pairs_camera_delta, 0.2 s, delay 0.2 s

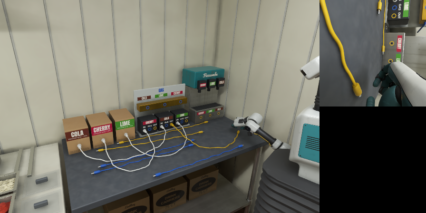R 613 167 1578, 33 42 84, -89 -15 43, 11, tips 18 28 107, 17 66 108, 6 43 74, -10 41 66, -21 40 60. Base. Camera 753, 0 -94 -35

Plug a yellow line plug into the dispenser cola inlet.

position x=+0 y=+29 z=+10 rotation rx=+0.4 ry=+0.0 rz=-0.1 grip=+1 thumb thumb_x=+0 thumb_y=+0 thumb_z=+0 index index_x=+0 index_y=+0 index_z=-1 middle middle_x=+0 middle_y=+0 middle_z=+0 ring ring_x=+0 ring_y=+0 ring_z=+0 little little_x=+0 little_y=+0 little_z=+0 | base forward=+0 left=+0 turn_left=+0.0
